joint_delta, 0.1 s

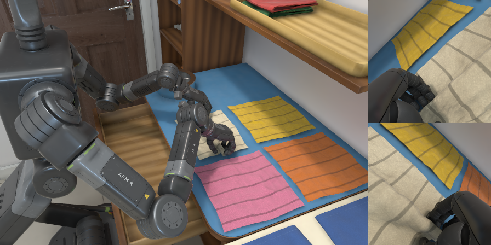R joints 41 29 -50 111 19 -83 48, 497 -104 774, 3 0 -100, 99 12 3, 15, tips 15 35 123, 21 62 125, 4 67 125, -12 60 122, -28 62 109. L joints 29 15 -31 109 10 -86 26, 505 102 775, 3 0 -100, -99 16 -3, 34, tips 15 -25 124, 21 -74 125, 4 -72 125, -13 -71 122, -28 -73 110. Torso joints 237. Base. Camera 150 -773 1470, 25 75 -61, 94 -34 -3

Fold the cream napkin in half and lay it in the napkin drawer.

R500500500500500499500502t500497501i500499499m500499500r500499500l500499500 L500500500500500499500507t500510501i500502500m500500500r500499500l500499500 B500500500
